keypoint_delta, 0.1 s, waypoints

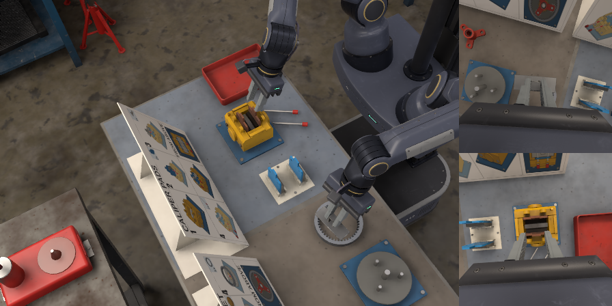R -14 1212 864, -31 94 -16, -48 0 88, 34. L 168 1201 505, -28 93 -23, -62 0 78, 17. Base. Camera 1367, -6 86 50, 100 7 0

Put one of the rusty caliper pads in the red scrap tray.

R498500502500500500500500500 L500499501509500487489500513 B500500500
